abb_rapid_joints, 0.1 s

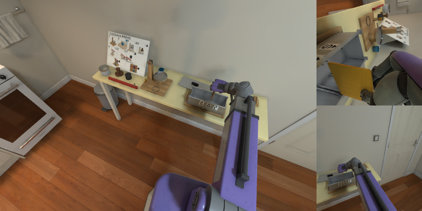R joints 10 89 68 46 -59 -122, 726 -5 173, 66 -11 -74, 13 99 -3, 0, tips 15 40 121, 24 54 121, 7 54 123, -8 29 64, -17 31 56. Torso joints 646. Base. Head 16 53. Camera 28 191 817, 58 16 -80, 27 -96 0
MoveAbsJ [10.1,88.9,68.4,45.6,-58.7,-121.8], vmax, fine, tool0;
g_MoveTo 0.0;
Set_thumb [15.3,40.5,121.5];
Set_index [23.8,54.1,121.0];
Set_middle [6.6,53.5,123.0];
Set_ring [-7.8,29.0,63.8];
Set_little [-17.0,31.1,56.1];
Set_torso [645.9];
Set_base [0.0,0.0,0.0];
Set_head [15.9,53.0];

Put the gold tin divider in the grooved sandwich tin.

MoveAbsJ [10.0,88.1,68.1,45.9,-57.7,-122.9], vmax, fine, tool0;
g_MoveTo 0.1;
Set_thumb [16.5,53.6,116.3];
Set_index [22.1,47.0,118.5];
Set_middle [5.5,45.7,119.2];
Set_ring [-8.2,28.7,63.2];
Set_little [-15.9,31.1,56.9];
Set_base [0.0,0.1,0.0];
